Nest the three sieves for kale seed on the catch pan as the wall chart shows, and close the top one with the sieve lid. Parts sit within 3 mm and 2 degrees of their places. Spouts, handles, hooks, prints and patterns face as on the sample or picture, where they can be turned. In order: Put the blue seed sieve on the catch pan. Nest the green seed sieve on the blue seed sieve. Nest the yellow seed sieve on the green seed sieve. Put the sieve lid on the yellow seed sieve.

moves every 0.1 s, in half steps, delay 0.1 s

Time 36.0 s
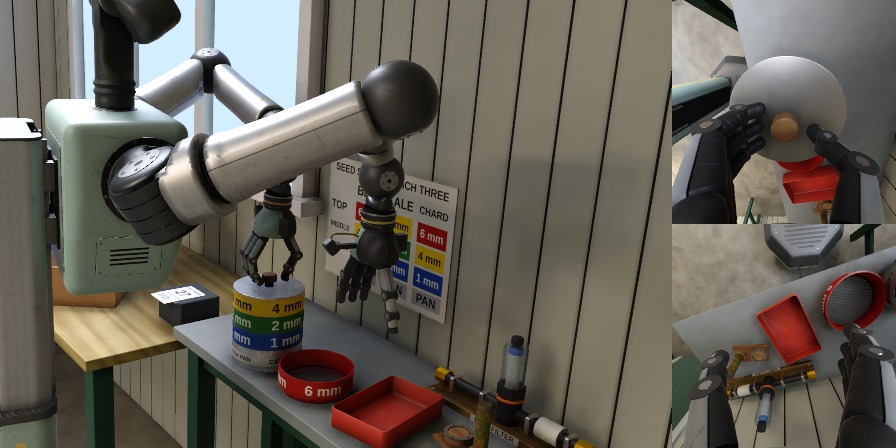C515 R523620563500600500458500591126t500425645i523574647m500574647r477574647e521523493 L473632635494600498590506543050t500536644i523470646m500468646r477470646e430531684

Lt500497500i500499500
L497490497501500496500
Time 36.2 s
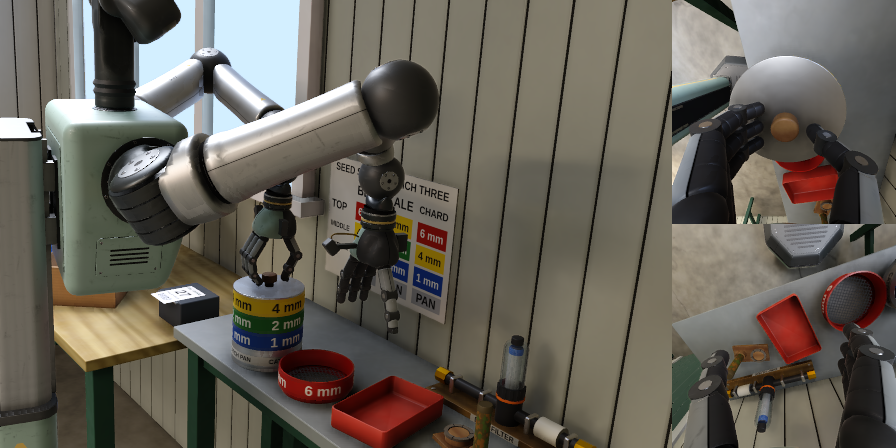C515 R523620563500600500458500591126t500425645i523574647m500574647r477574647e521523493 L473632635494600498590506543049t500535645i523469646m500468647r477469646e430531684

L497474497504500490500e489482497
L491454497505500491500e479466496
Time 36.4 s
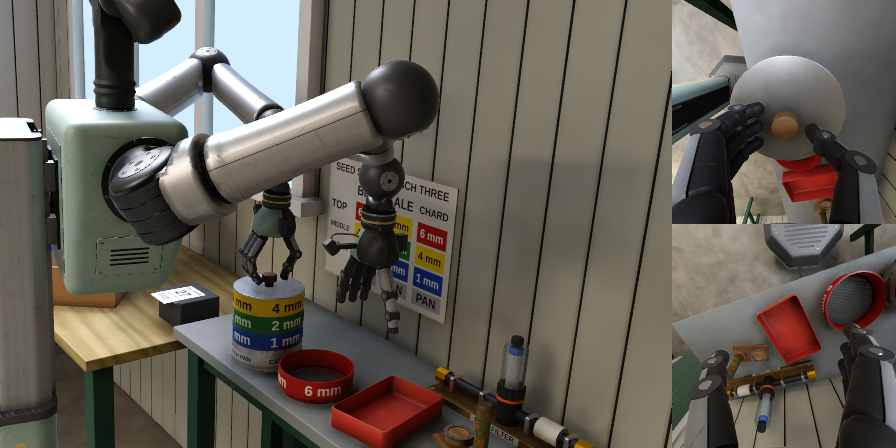C515 R524620563500600500458500591126t500425645i523574647m500574647r477574647e521523493 L473631635496600499590504543048t500534645i523469646m500468647r477468646e430531685

L482438496
L469428495
